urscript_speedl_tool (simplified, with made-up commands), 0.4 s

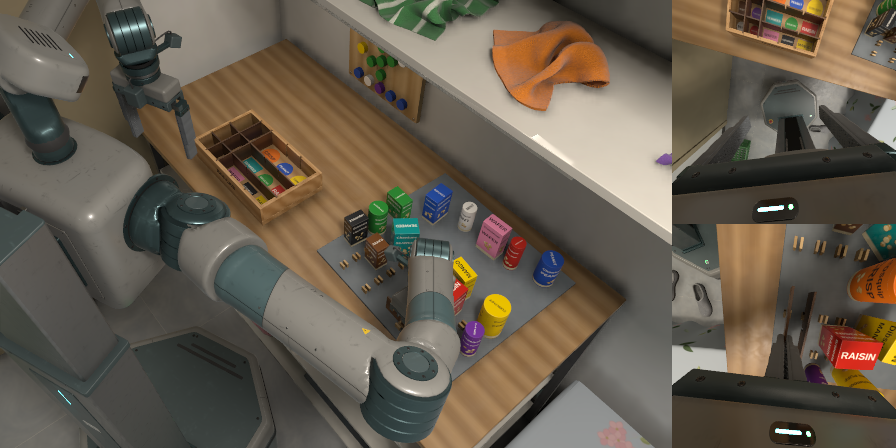R 174 1109 591, 0 100 0, 80 0 60, 3. L -355 838 880, 0 100 0, 89 0 -46, 128. Base. Camera 1177, 0 79 62, 100 0 0

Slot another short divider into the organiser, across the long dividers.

right: speedl(in_tool([0.162, 0.002, -0.089, -0.01, -0.03, -0.42]), a=5)
right: rq_move(255)
left: speedl(in_tool([-0.001, 0.000, 0.000, 0.00, 0.00, 0.00]), a=5)
left: rq_move(0)
set_base([0.000, 0.000, 0.000])
